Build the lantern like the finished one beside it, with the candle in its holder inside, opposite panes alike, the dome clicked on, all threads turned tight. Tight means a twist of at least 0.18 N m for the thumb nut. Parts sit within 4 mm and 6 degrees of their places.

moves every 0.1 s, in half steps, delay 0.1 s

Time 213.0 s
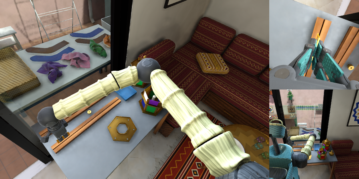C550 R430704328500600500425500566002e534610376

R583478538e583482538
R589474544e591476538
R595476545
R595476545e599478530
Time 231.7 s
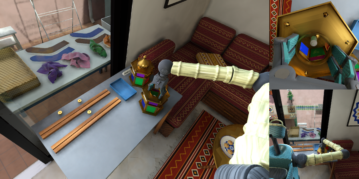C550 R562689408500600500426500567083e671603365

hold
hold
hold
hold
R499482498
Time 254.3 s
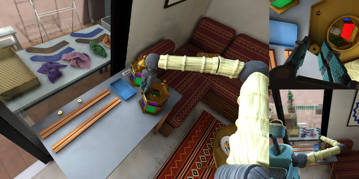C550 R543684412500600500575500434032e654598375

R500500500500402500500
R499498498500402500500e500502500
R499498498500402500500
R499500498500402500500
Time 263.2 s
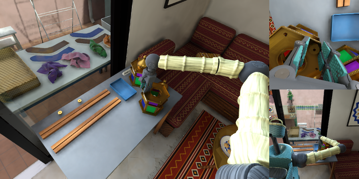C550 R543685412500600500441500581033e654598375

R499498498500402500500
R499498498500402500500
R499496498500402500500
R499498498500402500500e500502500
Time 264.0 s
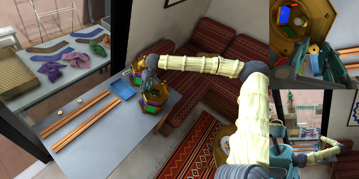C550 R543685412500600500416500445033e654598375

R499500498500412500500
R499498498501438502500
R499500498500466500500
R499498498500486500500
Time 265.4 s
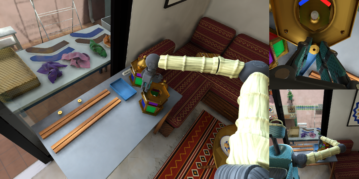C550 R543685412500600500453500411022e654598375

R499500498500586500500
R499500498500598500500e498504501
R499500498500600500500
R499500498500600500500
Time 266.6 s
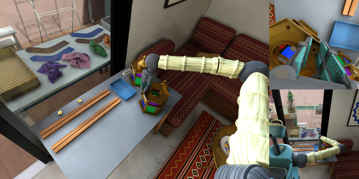C550 R543685412500600500451500587022e654598375

R499500498500600500500
R499500498500600500500
R499500498500600500500
R499500498500600500500e500504500
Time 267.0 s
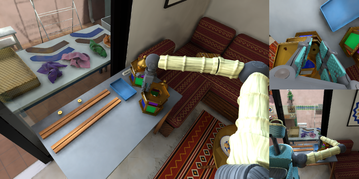C550 R543685412500600500526500597022e654598375

R499500498500600500500
R499500498500600500500
R499500498500600500500e500502500
R499500498500600500500
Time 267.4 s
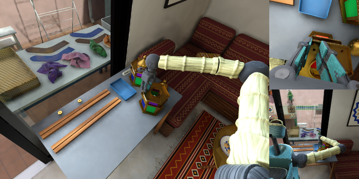C550 R543685412500600500586500551022e654598375

R499500498500600500500
R499500498500602500500e498504501
R499500498500602500500
R499500498500600500500
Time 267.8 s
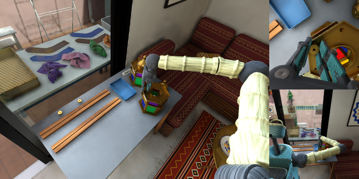C550 R543685412500600500597500476022e654599375

R499500498500600500500
R499500498500600500500e500504500
R499500498500600500500
R499500498500600500500
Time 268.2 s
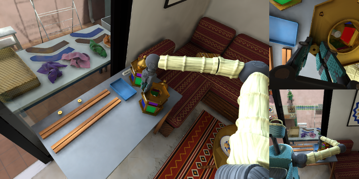C550 R543685412500600500553500415022e654598375

R499500498500580500500
R499500498500550500510e500504500
R499500498500518500500
R500498500500490500500
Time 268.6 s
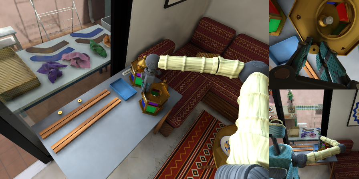C550 R543685412500600500506500400033e654599375

R500496500500456500500
R499498498500422500500
R499500498500404500500e498506501
R499500498500400500500
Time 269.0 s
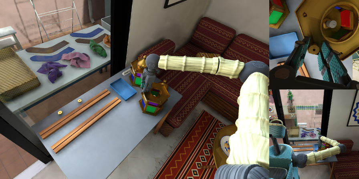C550 R543685412500600500546500411032e654599375

R499500498500398500500
R499498498500398500500
R499498498500400500500e500504500
R499498498500400500500
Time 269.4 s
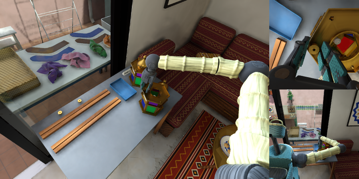C550 R543685412500600500595500469032e654598375

R500500500500398500500
R499500498500398500500e500500500
R499498498500398500500
R499498498500398500500
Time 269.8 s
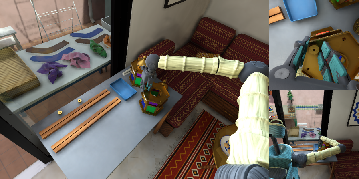C550 R543685412500600500593500536032e654598375

R499498498500400500500e498504501
R499500498500400500500
R500500500500398500500
R499498498500398500500
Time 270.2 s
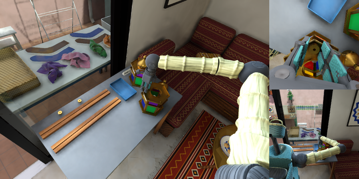C550 R543685412500600500541500591032e654599375

R499498498500400500500e500504500
R499498498500400500500
R500500500500398500500
R499498498500398500500e500502500
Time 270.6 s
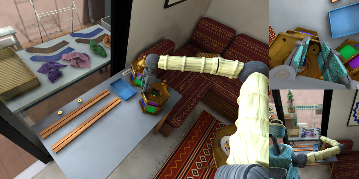C550 R543685412500600500456500590032e653598375

R499498498500400500500
R499500498500400500500
R499498498500398500500e500502500
R499498498500416500500
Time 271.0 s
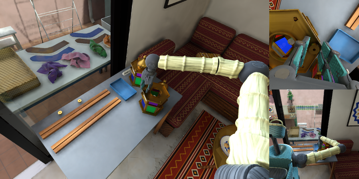C550 R543685412500600500406500533032e653598375

R500500500498446501500
R499498498500472500500
R499498498500490500500
hold
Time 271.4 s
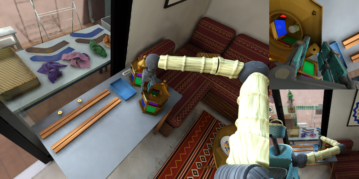C550 R543685412500600500400500497032e653598375

hold
R499500498500500500468
hold
hold
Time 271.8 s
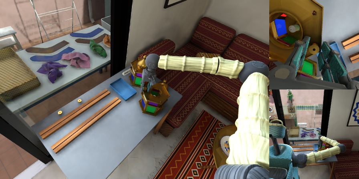C550 R543685412500600500400500497032e653598375

hold
hold
hold
hold
hold
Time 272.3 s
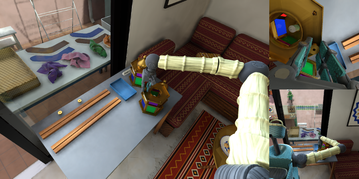C550 R543685412500600500400500497021e653598375

R499498498500544500500
R499498498502586499500
R499498498502598499500e500504500
R499498498500600500500
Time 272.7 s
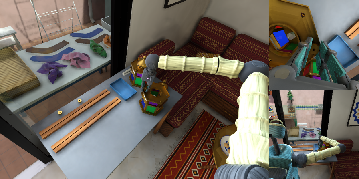C550 R543685412500600500411500546021e653598375

R499498498500600500500
R499498498500600500500e498502501
R499498498500600500500
R499498498500600500500
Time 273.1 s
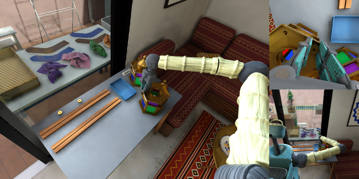C550 R543685412500600500469500595021e654598375

R499498498500600500500e500502500
R499498498500598500500
R499498498500598500500
R499498498499596498500e498502501
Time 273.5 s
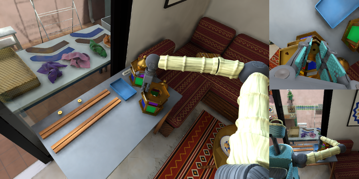C550 R543685412499600500534500594021e654599375

R499498498499572498500
R499498498500544500500
R499498498502532499500
R499498498502532499500
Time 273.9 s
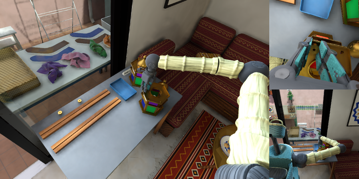C550 R543685412500600500576500565021e654598375

R499498498500532500500
R499498498500530500500
R499498498500530500500
R499498498500532500500
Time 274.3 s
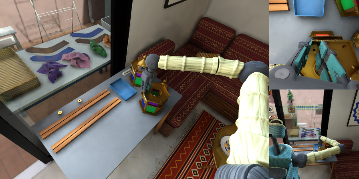C550 R543685412500600500589500546021e653598375

R499498498500524500500
R499498498500516500500
R499498498500498500500
hold
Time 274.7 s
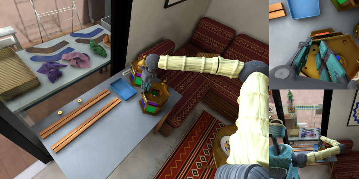C550 R543685412500600500593500537021e653598375

hold
hold
hold
R499498498500500500517
hold
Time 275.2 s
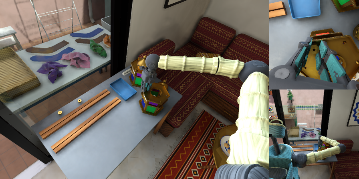C550 R543685412500600500592500538021e653598375

hold
hold
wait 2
R499480498
R494462499
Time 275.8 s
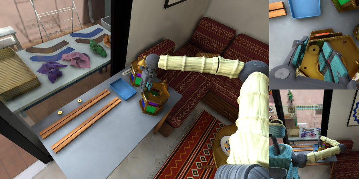C550 R543685412500600500592500538038e654597375

R483456497500498500500
R475462495
R461472495502496499500
R449484496502494499500
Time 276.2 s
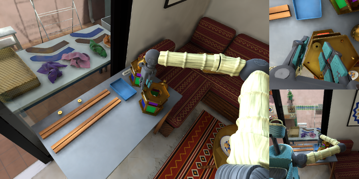C550 R539676412500600500592500539038e650594377

R433496494500492500500e445496525
R423506494500490500500
R412518491500488500500
R404526490500488500500
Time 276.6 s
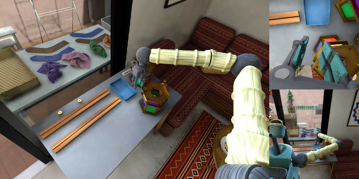C550 R523676411500600500589500546038e635592383

R404532490500488500500e405504528
R402536491501486502500e403512524
R404538490501486502500e402510520
R405536491501488502500e405514516
